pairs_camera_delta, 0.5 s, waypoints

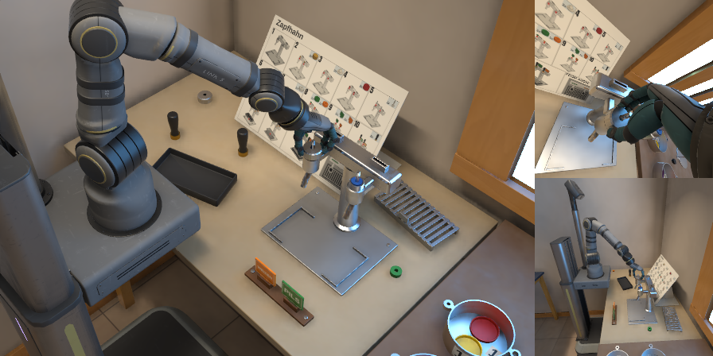R 95 -60 1345, -1 68 73, 96 -20 20, 33, tips 12 13 104, 20 58 106, 5 59 105. Base. Camera 1198, 1 -68 -73

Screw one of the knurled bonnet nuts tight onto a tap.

position x=+0 y=+1 z=-1 rotation rx=-0.4 ry=+28.4 rz=+30.3 grip=-14 thumb thumb_x=+3 thumb_y=+26 thumb_z=-7 index index_x=-2 index_y=-13 index_z=-4 middle middle_x=-1 middle_y=-12 middle_z=-4 | base forward=+0 left=+0 turn_left=+0.0
